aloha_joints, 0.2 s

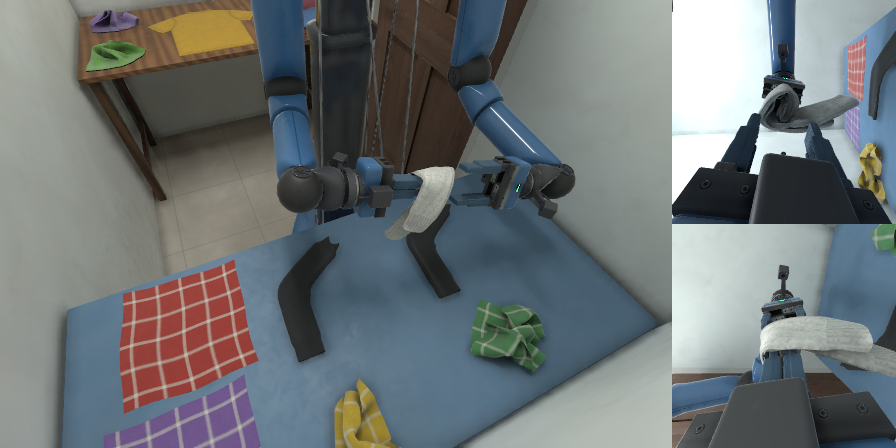R joints 13 -11 110 81 -95 -12, 395 -65 1012, 16 97 -17, 31 -21 -93, 6. L joints 4 4 78 97 -106 154, 408 28 994, -17 -97 16, 31 -21 -93, 57. Torso joints 739. Base. Camera 718 -380 1444, -55 25 -79, 39 92 2
[0.078, 0.062, 1.357, 1.696, -1.842, 2.682, 0.60, 0.232, -0.191, 1.912, 1.409, -1.665, -0.209, 0.07, 0.739, 0.000, 0.000, 0.000]

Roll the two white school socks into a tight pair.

[0.078, 0.062, 1.357, 1.696, -1.842, 2.680, 0.60, 0.232, -0.193, 1.917, 1.404, -1.665, -0.215, 0.04, 0.739, 0.000, 0.000, -0.001]
